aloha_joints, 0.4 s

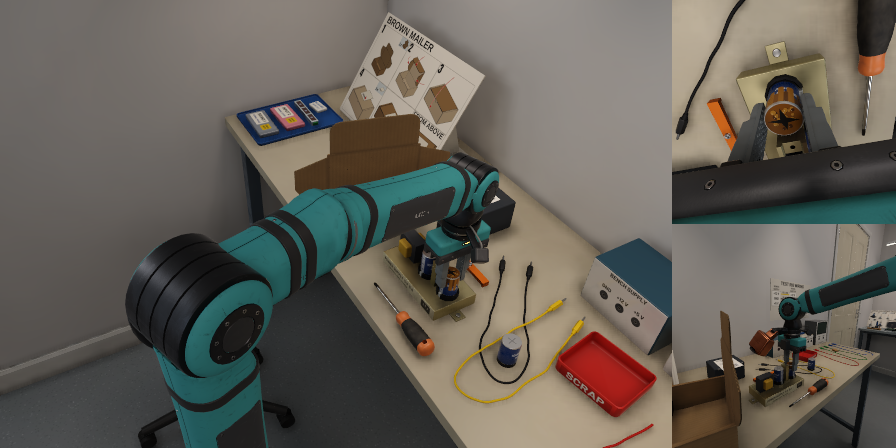R joints -43 -5 115 0 71 -70, 443 357 873, 0 0 -100, -92 -39 0, 34. Base. Camera 160 -434 1703, 6 76 -65, 100 -8 0
[-0.750, -0.096, 2.001, 0.002, 1.235, -1.222, 0.31, 0.000, 0.000, 0.000]

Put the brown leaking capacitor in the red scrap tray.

[-0.751, -0.101, 1.981, 0.001, 1.263, -1.222, 0.22, 0.000, 0.000, 0.000]
